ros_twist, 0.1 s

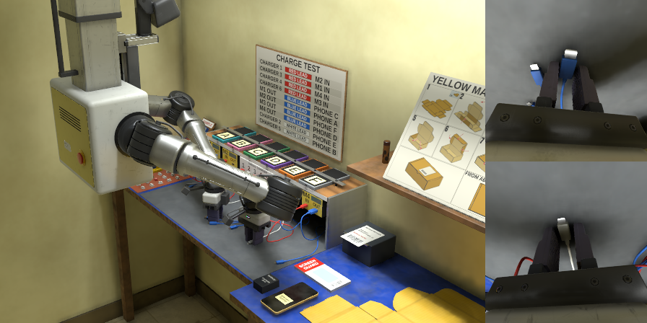R 379 -247 836, 0 0 -100, -13 99 0, 23. L 361 -48 834, 0 -1 -100, 82 57 0, 22. Camera -680 -1661 1854, 54 75 -39, 81 -58 0

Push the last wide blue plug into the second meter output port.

right_twist: {linear: {x: 0.000, y: 0.000, z: 0.000}, angular: {x: 0.00, y: 0.00, z: 0.00}}
right_gripper: {position: 0.023}
left_twist: {linear: {x: 0.000, y: 0.000, z: 0.000}, angular: {x: 0.00, y: 0.00, z: 0.00}}
left_gripper: {position: 0.000}
